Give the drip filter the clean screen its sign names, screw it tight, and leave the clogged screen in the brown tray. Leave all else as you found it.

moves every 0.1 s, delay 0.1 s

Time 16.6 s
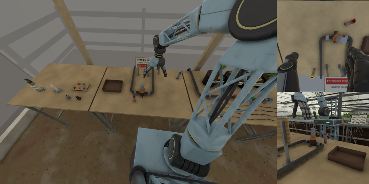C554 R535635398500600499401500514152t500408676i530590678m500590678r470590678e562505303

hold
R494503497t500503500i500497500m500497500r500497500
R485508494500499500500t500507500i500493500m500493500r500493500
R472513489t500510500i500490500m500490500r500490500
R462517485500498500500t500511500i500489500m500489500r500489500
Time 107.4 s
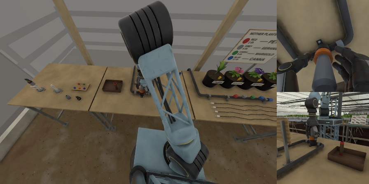C554 R508680391501600499593499463074t500451675i530546678m500549678r470545678e505522318

R500500500500448500500m500497500
R500499500500448501500
R500499500500448501500
R500500499500448501500
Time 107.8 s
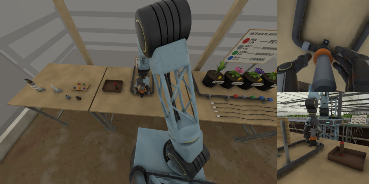C554 R508680391501600499592500538072t500452675i530546678m500547678r470546678e515520321

R500500500500448501500
R501500500500448500500
R501499500500447500500
R500500499500446500500
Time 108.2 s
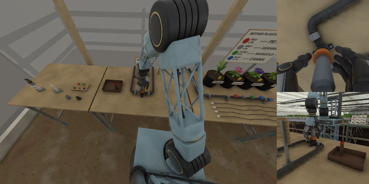C554 R509680391501600499540500592071t500452675i530546678m500547678r470546678e524519323

R500500500500446501500
R500500500500446501500
R500500500500446500500
R501500499500445500500
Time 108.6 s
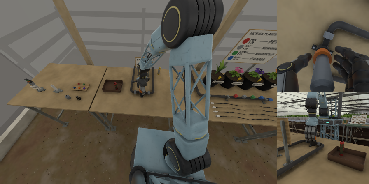C554 R508680391501600500462501593071t500452675i530546678m500547678r470546678e534519326

R500500499499445500500
R501500500499446500500
R500500500500447500500
R500500500500448501500
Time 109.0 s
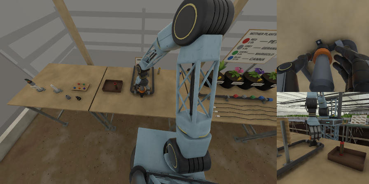C554 R508681391501600499407501537071t500452675i530546678m500546678r470546678e544520329

R500500500500448501500
R501500501500448500500
R500500500500448500500
R500500500500449500500
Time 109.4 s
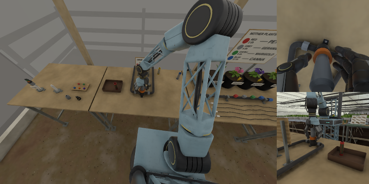C554 R508681391501600499407500463071t500452675i530546678m500546678r470546678e554522333

R501500500500449501500
R500500500500448501500
R500500500500448500500
R500500499500448500500
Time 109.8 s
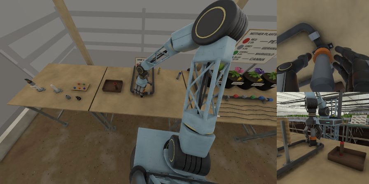C554 R508680391501600499459499409071t500452675i530546678m500546678r470546678e565526336

R500500499500449500500
R501500500500450501500
R500501500500454501500
R500501500500459500500e523515509
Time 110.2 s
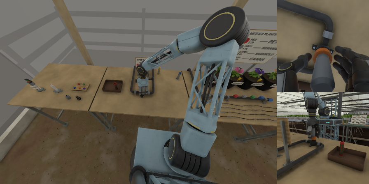C554 R508681391500600499529499404071t500452675i530546678m500546678r470546678e575532340

R500500500500471500500
R500500500500486500500
hold
hold
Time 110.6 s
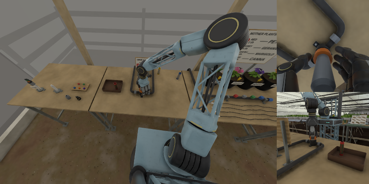C554 R508681391501600499554499416071t500452675i530546678m500546678r470546678e580535342

hold
Rt500503500i500497500m500497500r500497500
Rt500507500i500493500m500493500r500493500
Rt500510500i500490500m500490500r500490500
Rt500512500i500488500m500488500r500488500
